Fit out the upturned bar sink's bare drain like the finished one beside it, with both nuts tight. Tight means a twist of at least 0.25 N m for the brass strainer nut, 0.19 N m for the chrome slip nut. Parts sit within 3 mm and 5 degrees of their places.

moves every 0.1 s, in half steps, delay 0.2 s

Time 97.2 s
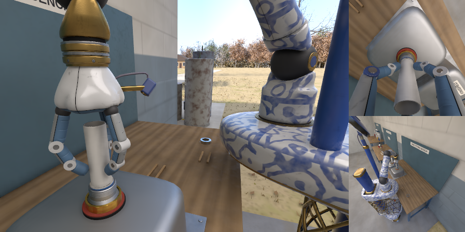C516 R469538315500600499501499400032t500476646i521512646m479512646e531439354

R502438501500504500500t500490500
R500418504500504500500t500495500i505503500
R499402511501504498500
R494416538501506498500
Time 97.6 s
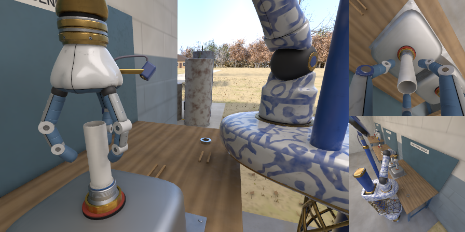C516 R469528315500600499498499400060t500461647i533519647m467519647e534435356

R491448574500506500500
R493484602500506500500
R498510609501506498500
R504526607501506498500
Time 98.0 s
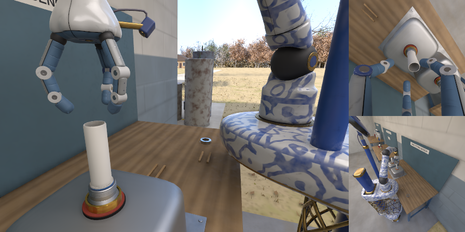C516 R468514328500600499494499400063t500460647i534520647m466520647e539430363

R510534608502506501500
R517538607502506501500
R524540604503506499500
R525542600501506498500e515488523
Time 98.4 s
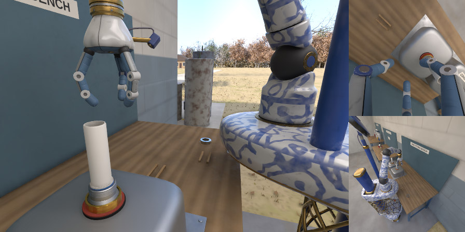C516 R470520351500600499490499401063t500460647i534520647m466520647e542426372

R531542599500506500500
R536544597502506501500
R541544597502508501500
R544544594
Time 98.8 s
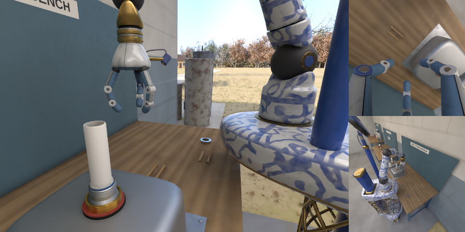C516 R475528369500600499486499401063t500460647i534520647m466519647e545423378

R548544592501506498500
R551544589501506498500
R554544588503506499500
R557542587502506501500
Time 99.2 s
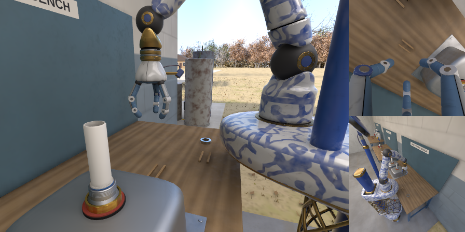C516 R487539391500600499481499402063t500460647i534520647m466519647e547422384

R560542584502506501500
R563542584501506498500
R564542582501506498500
R567542581502508501500
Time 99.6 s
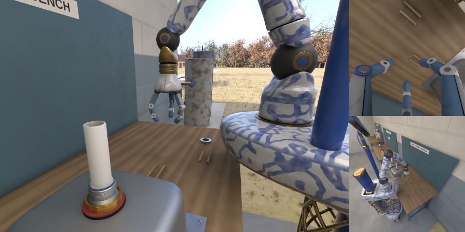C516 R499548408500600499477499403063t500460647i534520647m466519647e548422391

R569542580502508501500e494510538
R571542576501506498500
R571540576501506498500
R574540576503506499500
